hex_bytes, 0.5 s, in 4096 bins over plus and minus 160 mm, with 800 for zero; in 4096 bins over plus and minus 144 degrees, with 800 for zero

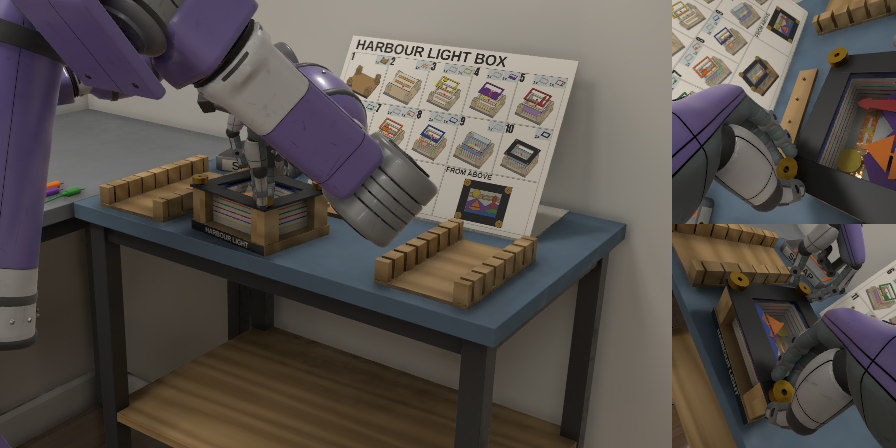R -96 413 1271, 1 100 -1, -3 1 100, 22, tips 15 30 124, 24 65 125, 6 69 125, -10 40 61. L -123 412 1459, -1 100 1, -99 -1 -10, 23, tips 16 -28 124, 24 -65 125, 7 -66 125, -10 -41 61. Base. Camera 503, 1 34 94, 100 -2 0

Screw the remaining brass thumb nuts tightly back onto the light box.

7F77FA7FC7FF8024D9CBC8007F78018007E28058067D08008008008408068027F78028044D8D8C7F279E7EC7FB82A7F47F482E7EF80080281D800800800
